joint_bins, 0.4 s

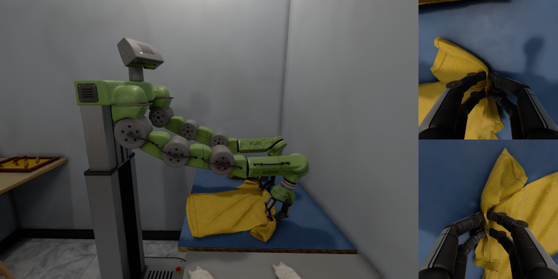R joints -5 61 4 26 126 143 -45, 616 -139 24, -34 0 -94, -94 9 34, 0, tips 18 -9 146, 18 3 144, -18 7 147, -18 -9 147. L joints -5 64 -7 37 128 139 -53, 640 145 23, -25 -1 -97, 97 -9 -24, 0, tips 18 6 145, 18 -9 146, -18 -6 147, -18 5 143. Torso joints 608. Base. Camera 380 -940 563, -3 97 -24, 100 3 -1

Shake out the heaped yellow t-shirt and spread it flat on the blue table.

128 129 126 130 131 123 128 0 128 128 128 128 128 128 128 128 128 128 128 128 127 124 130 132 125 130 129 0 128 128 128 128 128 128 128 128 128 128 128 128 128 128 128 128
